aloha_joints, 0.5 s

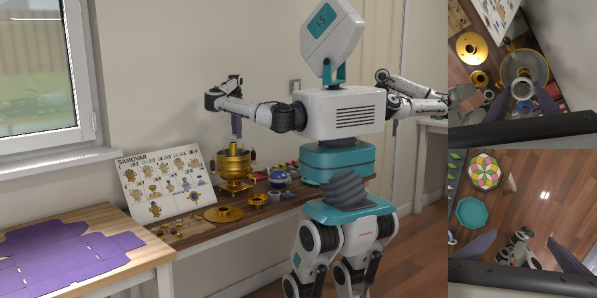R joints 135 100 -102 143 -67 115 -73, 220 -360 299, 0 0 -100, -85 -53 0, 128. L joints 101 36 -89 77 98 -99 -52, 540 219 291, -1 -1 -100, 100 -7 -1, 57. Torso joints 357. Base. Camera -1276 957 730, 91 -33 -25, -35 -93 -4
[1.760, 0.621, -1.560, 1.346, 1.705, -1.723, -0.905, 0.44, 2.358, 1.747, -1.782, 2.492, -1.175, 2.003, -1.281, 1.00, 0.357, 0.000, 0.000, 0.000]

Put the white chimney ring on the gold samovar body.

[1.736, 0.635, -1.564, 1.313, 1.675, -1.706, -0.956, 0.37, 2.357, 1.746, -1.782, 2.491, -1.175, 2.002, -1.280, 1.00, 0.357, 0.000, 0.000, 0.000]
